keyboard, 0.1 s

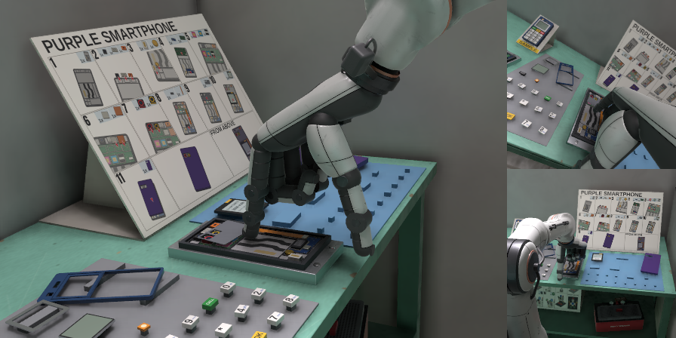R 43 292 668, 1 99 -10, -83 6 56, 92, tips 22 -11 176, 21 142 178, 9 62 105, -14 57 94, -30 56 84. Base. Camera 1098, -2 30 95, 100 5 0

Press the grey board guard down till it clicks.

> d1 w5 q1
